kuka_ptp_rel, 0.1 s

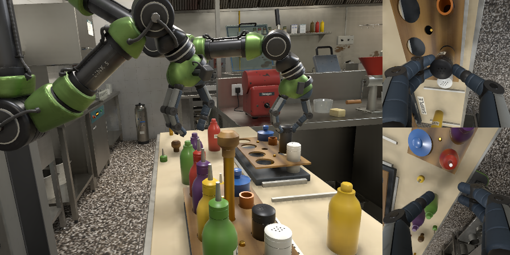R joints 7 -8 137 22 -94 153, 419 -219 1106, 0 0 -100, -88 -48 0, 38, tips 0 -28 145, 12 27 147, -12 26 146. L joints -25 51 40 -11 -60 -159, 717 -65 1044, -14 2 -99, 98 -12 -14, 24, tips 0 15 142, 12 -25 147, -12 -26 147. Torso joints 777. Base. Camera 367 -790 1238, 9 97 -23, 99 -11 -5

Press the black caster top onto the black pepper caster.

L: PTP_REL {A1 0.03, A2 0.15, A3 -0.78, A4 -0.05, A5 0.62, A6 0.10}
L: GRIP(9.0)
